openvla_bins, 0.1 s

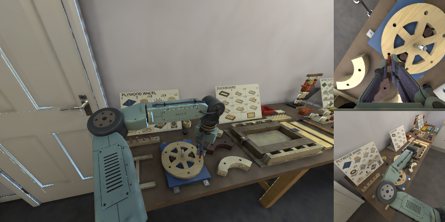R 170 197 543, 0 87 49, -79 -30 53, 9. Base. Camera 534, 0 -87 -49

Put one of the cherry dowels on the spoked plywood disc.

128 129 129 128 128 128 14 128 128 128
